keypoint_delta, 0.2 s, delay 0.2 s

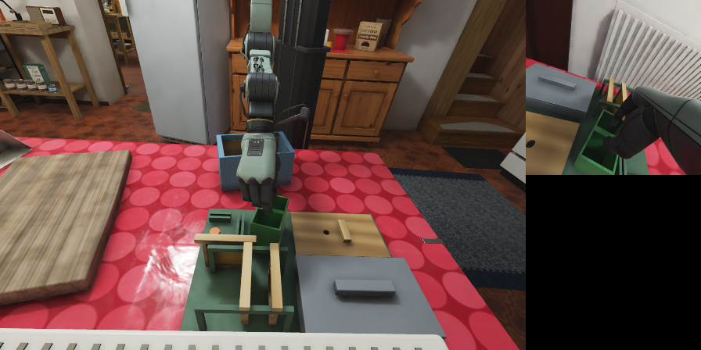R 39 396 417, 20 98 -5, -26 0 -97, 12, tips 19 34 149, 20 78 150, 8 52 89, -14 48 80. Base. Camera 539, 3 60 80, 100 -5 0

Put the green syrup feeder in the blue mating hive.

R502524500499500495501500504t500500500i500500500m499500500r500500499 B500500500
